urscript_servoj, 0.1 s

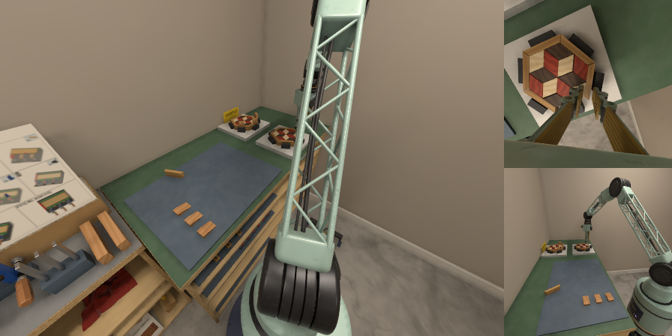R joints 66 41 83 0 56 -36, 384 -800 83, 0 0 -100, -50 -87 0, 24. Torso joints 23. Base. Head -52 41. Camera 32 143 601, 47 -59 -66, -79 -62 0
servoj([1.1553, 0.7193, 1.4513, 0.0045, 0.9734, -0.6350])
rq_move(220)
set_torso([0.023])
set_base([0.000, 0.000, 0.0000])
set_head([-0.9054, 0.7161])

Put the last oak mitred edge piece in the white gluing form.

servoj([1.1484, 0.7016, 1.4496, 0.0041, 0.9925, -0.6365])
